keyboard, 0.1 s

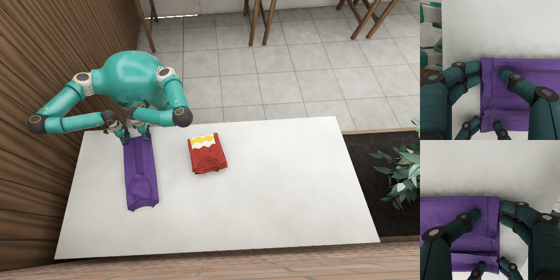R -553 1145 560, 2 100 -7, -22 7 97, 26, tips 0 -22 144, 12 22 146, -12 22 146. L -432 1145 587, -1 100 -6, 22 -5 -97, 26, tips 0 22 144, 12 -21 145, -12 -21 146. Base. Camera 1963, -3 90 43, 100 4 0

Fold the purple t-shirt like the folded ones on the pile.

R> s1 x15 thumb 0 2 -1 index 0 -2 0 middle 0 -2 0 L> s1 x13 middle 0 1 0
